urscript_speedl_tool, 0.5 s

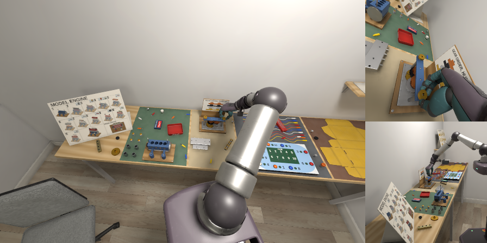R 284 766 652, 0 100 0, -87 0 50, 13, tips 14 29 124, 25 59 125, 6 56 124, -9 40 59, -21 40 54. Base. Camera 879, 0 78 63, 100 0 0

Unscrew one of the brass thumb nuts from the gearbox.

speedl(in_tool([0.001, -0.001, -0.003, 0.00, 0.01, -0.46]), a=5)
rq_move(193)
set_thumb([-0.009, -0.078, 0.028])
set_index([0.011, 0.048, 0.017])
set_middle([0.002, 0.036, 0.013])
set_ring([0.001, 0.000, 0.005])
set_little([-0.001, 0.000, 0.003])
set_base([0.000, 0.000, 0.000])
